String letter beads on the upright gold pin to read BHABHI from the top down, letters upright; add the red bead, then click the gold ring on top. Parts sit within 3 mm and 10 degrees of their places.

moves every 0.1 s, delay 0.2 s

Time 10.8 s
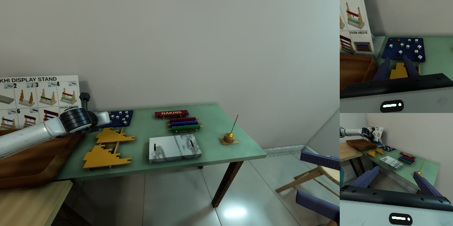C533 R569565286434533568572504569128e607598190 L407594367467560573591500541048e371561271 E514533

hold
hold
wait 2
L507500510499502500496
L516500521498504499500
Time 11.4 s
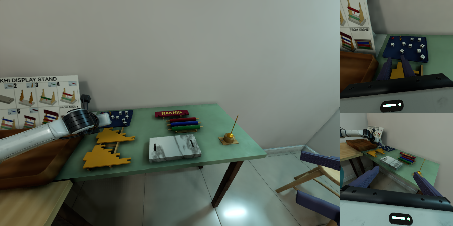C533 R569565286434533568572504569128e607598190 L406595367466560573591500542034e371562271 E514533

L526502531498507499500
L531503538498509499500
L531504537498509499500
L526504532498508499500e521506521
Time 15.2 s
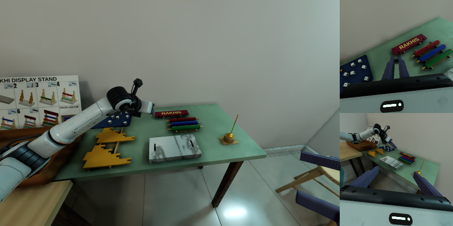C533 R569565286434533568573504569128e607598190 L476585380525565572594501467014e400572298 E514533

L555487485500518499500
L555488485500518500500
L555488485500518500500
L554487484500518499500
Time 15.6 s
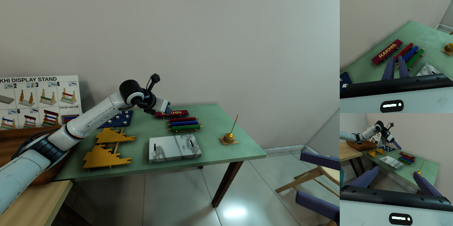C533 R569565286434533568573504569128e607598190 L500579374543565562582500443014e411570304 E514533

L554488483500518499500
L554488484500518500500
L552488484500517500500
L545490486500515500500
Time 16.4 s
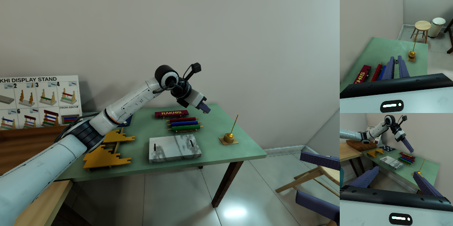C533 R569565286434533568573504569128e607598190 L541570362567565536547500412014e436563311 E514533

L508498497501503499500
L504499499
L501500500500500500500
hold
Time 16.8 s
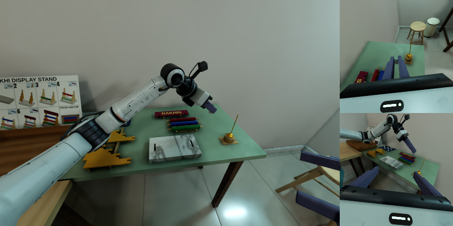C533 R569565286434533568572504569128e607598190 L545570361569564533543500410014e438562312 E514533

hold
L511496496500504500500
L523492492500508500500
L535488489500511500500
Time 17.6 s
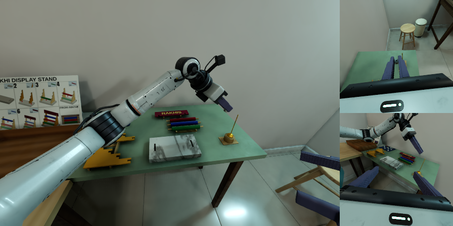C533 R569565286434533568573504569128e607598190 L563564355574565517523500403014e455554311 E514533

L516496495501505499500
L508498498501502499500
L502499499500501500500
hold
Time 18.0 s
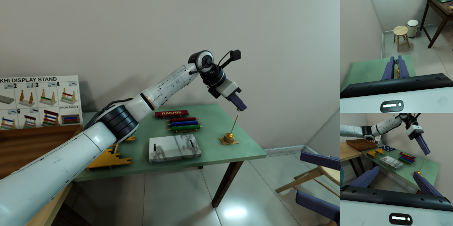C533 R569565286434533568573504569128e607598190 L572562353575565511514500401014e463550310 E514533

hold
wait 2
L500508501
L500515501
L500516501
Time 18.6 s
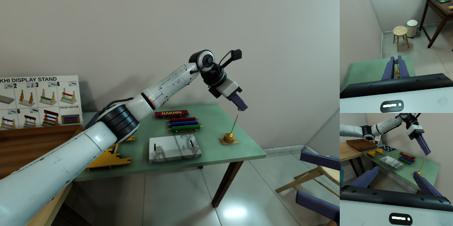C533 R569565286434533568572504569128e607598190 L571562353575565511514500401014e463550309 E514533

L500513500
L500519499
L500527500
L500535501
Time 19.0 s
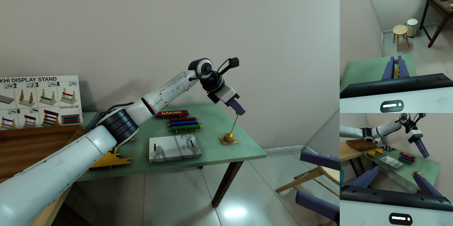C533 R569565286434533568572504569128e607598190 L571569353575565511514500401014e461555309 E514533

L500538500
L500538500
L500535500
L500527500
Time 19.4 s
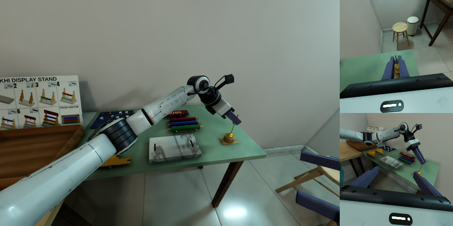C533 R569565286434533568572504569128e607598190 L571584353575565510514500401014e459564308 E514533

L499518500500500500516
L500509500
L500503500
hold
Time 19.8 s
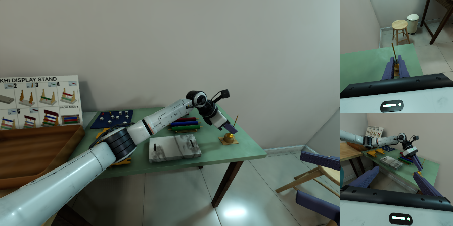C533 R569565286434533568572504569128e607598190 L571595353575565510514500401014e459568307 E514533

hold
hold
hold
hold
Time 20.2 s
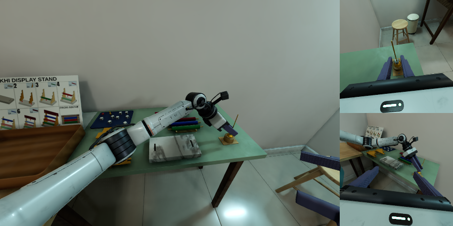C533 R569565286434533568572504569128e607598190 L571595353575565510514500401030e459568307 E514533

L488499499
L474497498
L459496502e464513503
L451496506
L447496510
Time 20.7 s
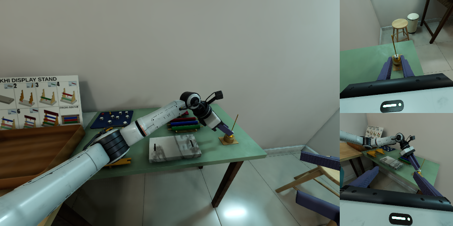C533 R569565286434533568572504569128e607598190 L561594353575565511514500401030e449571308 E514533

L445495513
L445496513499499500500
L445496514
L445498513500497500500
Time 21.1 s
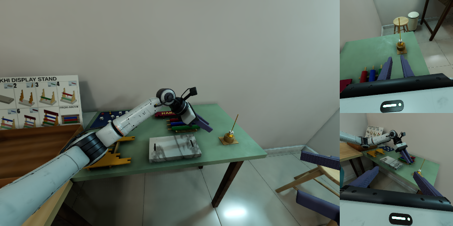C533 R569565286434532568572504569128e607598190 L540592357575565511514500401030e435573308 E514533

L445499513500496500500
L445499513500495500500
L445500513500493500500
L444501513499492500500
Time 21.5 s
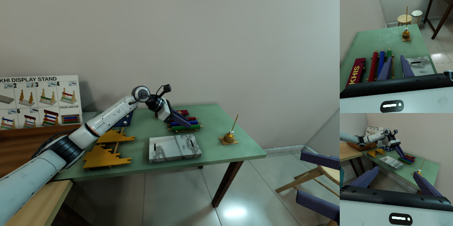C533 R569565286434533568572504569128e607598190 L516591363575564515520500402030e417574304 E514533

L444501513499491500500
L444502513500490500500
L445502512500489500500
L444503512500488500500
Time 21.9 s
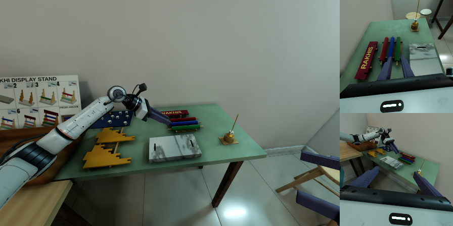C533 R569565286434532568572504569128e607598190 L488591369572564526534500406030e396573295 E514533

L444504513500487500500e472496477
L443504513500486500500
L443504513500485501500
L443504513500484501500
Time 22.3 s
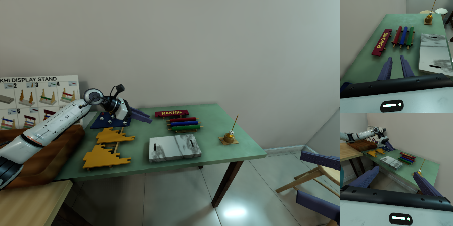C533 R569565286434533568572504569128e607598190 L463593374566564540552500415030e383571284 E514533

L443504513500484500500
L442505512499484500500
L442505512499484501500
L444505512500483501500
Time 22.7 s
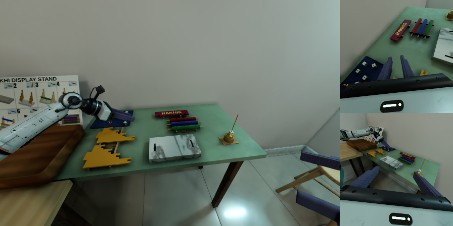C533 R569565286434533568572504569128e607598190 L438594379554564554571499429030e374565274 E514533

L447505511500484501500
L454504510500486500500
L464503508500489500500
L476502504500493501500
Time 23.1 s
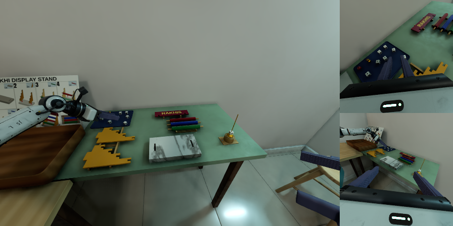C533 R569565286434533568572504569128e607598190 L415596384540565565585500448030e369559268 E514533

L486501502500496501500
L491501502500497500500
L492502502500497500500
hold
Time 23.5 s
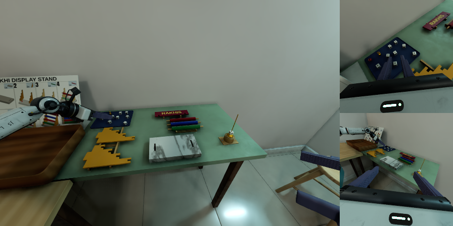C533 R569565286434533568572504569128e607598190 L407597385535565568589500455030e367557266 E514533

hold
L500500500
hold
L500501501
L502508504
L503516506
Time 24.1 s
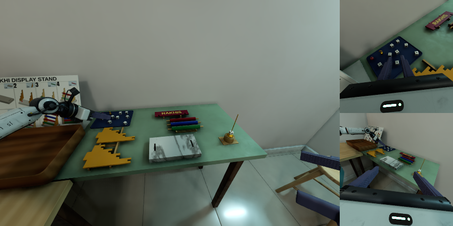C533 R569565286434533568572504569128e607598190 L406597385533565568590500456030e367557266 E514533

L503519505
L501516502
L500510500
hold
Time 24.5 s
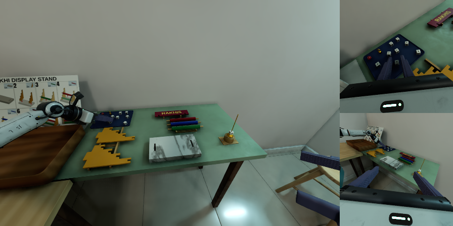C533 R569565286434533568572504569128e607598190 L407604387533565568590500456030e369560268 E514533

hold
L500499500499500500479
hold
L500500500500500500500
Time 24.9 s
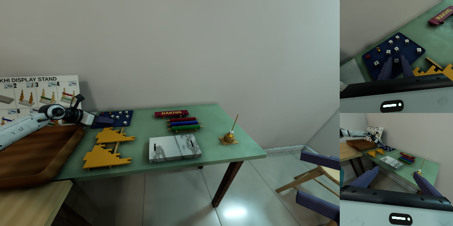C533 R569565286434533568572504569128e607598190 L407605387533565568590500456030e369561268 E514533

hold
hold
hold
L500498500
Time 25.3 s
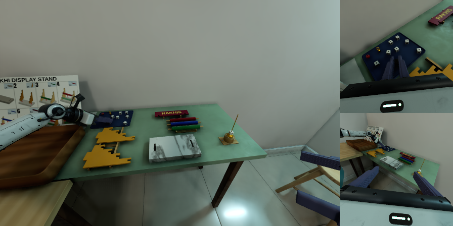C533 R569565286434533568572504569128e607598190 L407605387533565568590500456014e369561268 E514533

L500489500500500500494
L504478499500501500500
L520476496500503500500
L537479493500506500500
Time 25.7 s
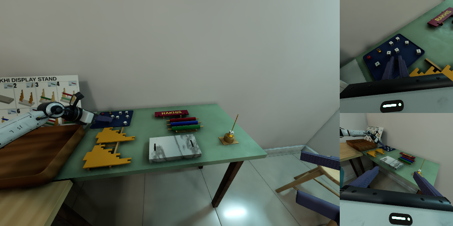C533 R569565286434533568572504569128e607598190 L407600387534565568590500455014e369560268 E514533

L548484491500508500500
L552488489500508500500
L554490489500509500500
L554490489500509500500
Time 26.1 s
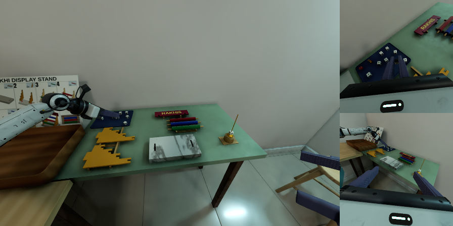C533 R569565286434533568573504569128e607598190 L426593383540565564585500447014e371562272 E514533

L553490489500509499500
L553490489500509499500
L553489489500509500500
L553489489500509500500
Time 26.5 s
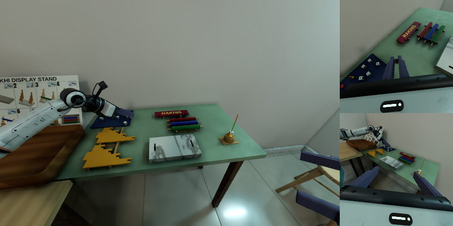C533 R569565286434533568573504569128e608598190 L450589379549565558577500436014e378567280 E514533

L553488488500509499500
L553488488500509499500
L552488488500509500500
L552488489500509500500
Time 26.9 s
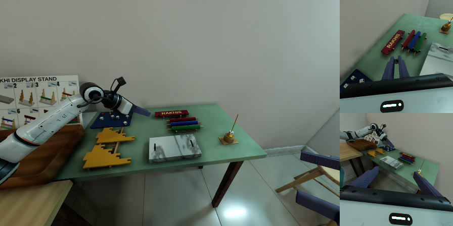C533 R569565286434533568573504569128e608598190 L473583374556565551567500426014e388570290 E514533

L552488489500509500500
L552488488500509500500
L552488488500509499500
L552488489500509499500
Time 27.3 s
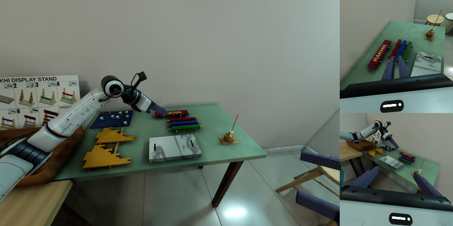C533 R569565286434533568573504569128e607598190 L496578369562566543557500418014e402570300 E514533

L552488489500509500500
L552488488500509500500
L552488488500509500500
L552488488501509499500
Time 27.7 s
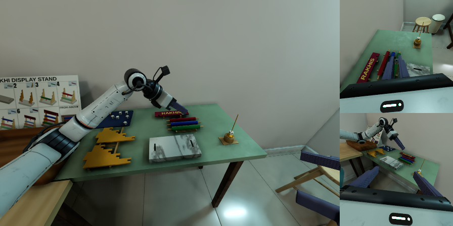C533 R569565286434533568573504569128e607598190 L519573364568566533545499411014e419567308 E514533

L552488488501509499500
L552489488500509499500
L552488489500509500500
L550489489501508500500
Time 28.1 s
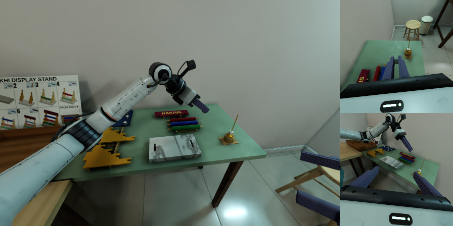C533 R569565286434533568573504569128e607598190 L542568359572565524532499405014e437561312 E514533

L545489489501507499500
L539491491500507499500
L530493494500505500500
L521495496500503500500
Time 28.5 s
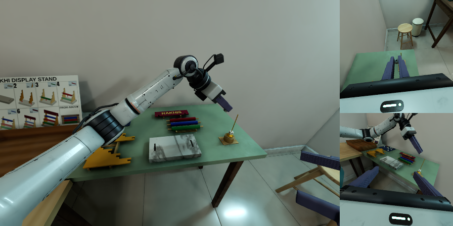C533 R569565286434533568573504569128e607598190 L562564355574565515520500402014e454554311 E514533

L513497497500502499500
L509498498500502499500
L507498499
L507498499500501500500
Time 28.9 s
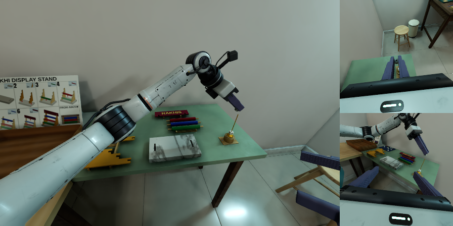C533 R569565286434533568573504569128e607598190 L570562354575565512516499401014e461550310 E514533

L504499499
hold
L500500500
hold
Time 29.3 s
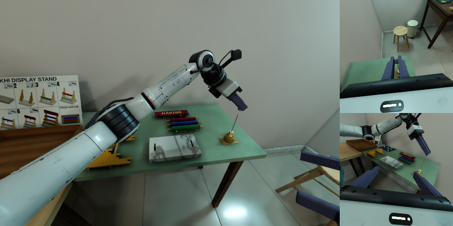C533 R569565286434533568572504569128e607598190 L571561353575565511515499401014e463549310 E514533

L500502500
L499507500
L499513500
L499514500
L500512500
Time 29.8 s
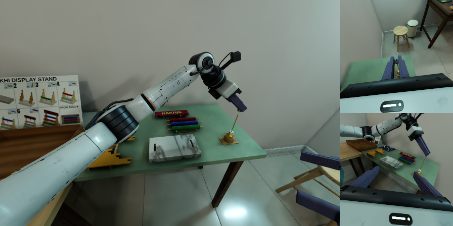C533 R569565286434533568572504569128e607598190 L571565353575565511515499401014e462551310 E514533

L500516500500500501500e500511498
L500522500e499514498
L500529499e496518498
L500534500e495521497
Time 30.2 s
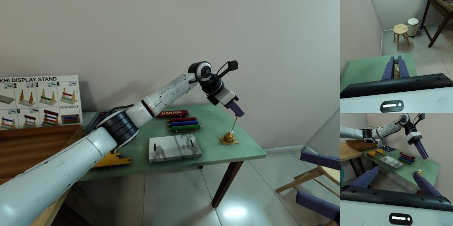C533 R569565286434533568572504569128e607598190 L571572353575566511515499401014e462556309 E514533

L500535500
L500532500
L500524500
L500516500501500500516
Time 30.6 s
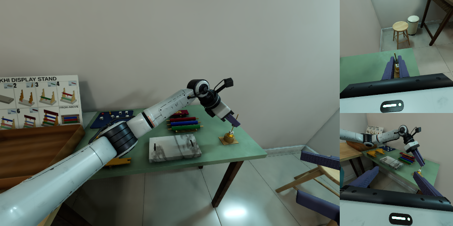C533 R569564286434533568572504569128e608598190 L571586353575565511515499401014e460564308 E514533

L499509501
L500503500500500500500
L500500500
hold
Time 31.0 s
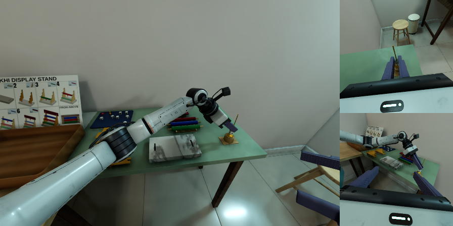C533 R569564286434533568572504569128e608598190 L571591353575565512515500401014e459567307 E514533

hold
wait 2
L488499498
L474498498500499500500
L461498507500495500500
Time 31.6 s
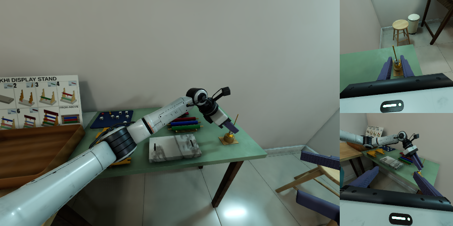C533 R569564286434533568572504569128e607598190 L571591353575565511515500401030e457567308 E514533

L453499516500490500500
L449501522499487500500
L448502526499485500500e462510497
L448502528500484501500
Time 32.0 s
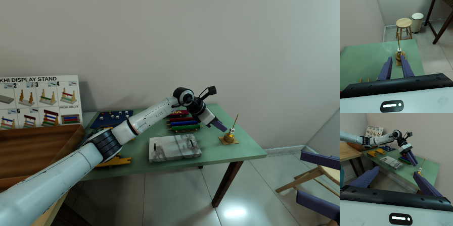C533 R569564286434532568572504569128e607598190 L556590356574565518523501403030e444571309 E514533

L449501528500483501500
L448500528500483500500
L447501527500484500500
L447500526500484500500
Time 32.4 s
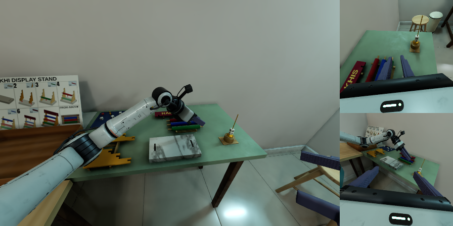C533 R569565286434532568572504569128e607598190 L530591369566566537549500413030e424574306 E514533

L447500526499483500500
L447500526500483501500
L447500526500484501500
L446501524500484500500
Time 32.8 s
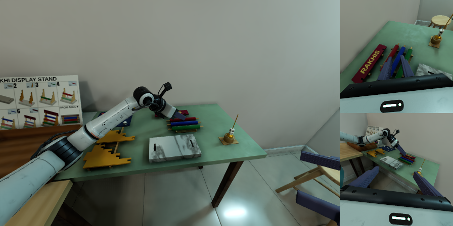C533 R569565286434533568572504569128e607598190 L506591380555566552569500428030e412574303 E514533

L445502524500483500500
L445503523500483500500
L445504522500483500500
L444504522501482500500
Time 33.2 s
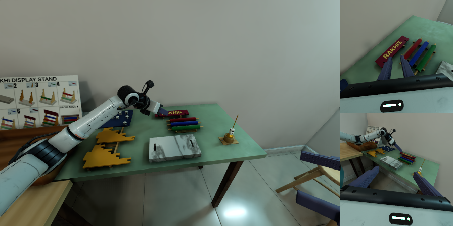C533 R569565286434533568572504569128e607598190 L482591391540566564585500447030e403573299 E514533

L444505521501482500500
L444506521500483500500
L444505521500483501500
L446506519501483501500
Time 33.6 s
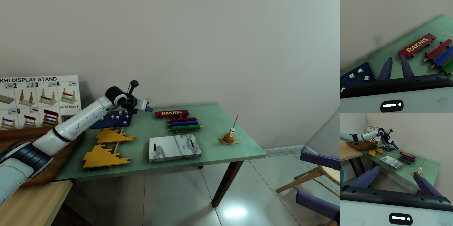C533 R569565286434533568572504569128e607598190 L461593399525565572595500468030e398573296 E514533

L449506517501484500500
L455505515501486500500
L464504512500489500500
L477503508500492500500
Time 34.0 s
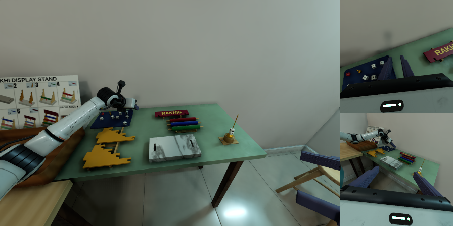C533 R569565286434533568572504569128e607598190 L434596408504565576600500495030e394572294 E514533

L486501505500495501500
L491501503500497501500
L492501502501498500500
hold
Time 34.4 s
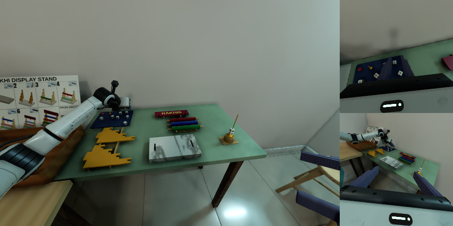C533 R569565286434533568572504569128e607598190 L425597411496565576600500505030e395572294 E514533

L498500501500499500500
hold
hold
L500508503500501500500
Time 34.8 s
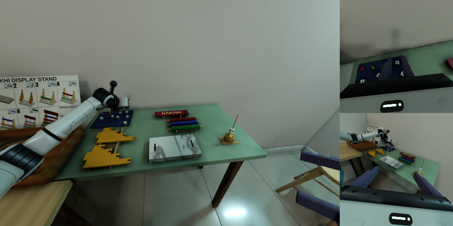C533 R569565286434533568572504569128e607598190 L423597411495564576600500507030e395572294 E514533

L500516507
L501520505
L501517502
L500510500
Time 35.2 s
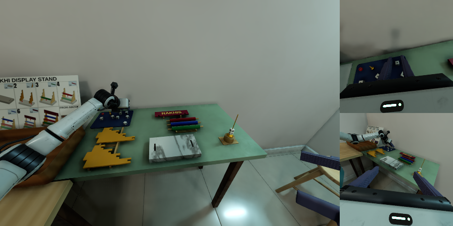C533 R569565286434533568572504569128e607598190 L423602413495564576600500506030e396573294 E514533

hold
hold
L500500500500501500479
hold
